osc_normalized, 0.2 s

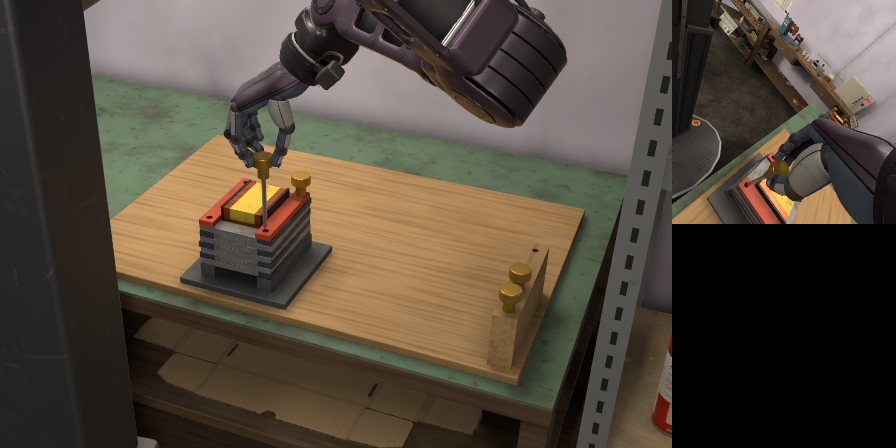R 331 -106 207, -1 0 -100, -10 100 0, 18, tips 14 22 104, 19 52 106, 4 54 105, -11 47 102, -23 48 92. Base. Camera -607 -414 700, 84 19 -51, 23 -97 1

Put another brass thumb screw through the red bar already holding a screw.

[-0.001, -0.001, -0.028, 0.000, 0.000, 0.000, 0.93, 0.000, 0.000, 0.000, 0.000, 0.000, 0.000, 0.000, 0.000, 0.000, 0.000, 0.000, 0.000, 0.000, 0.000, 0.000, 0.000, 0.000, 0.000]
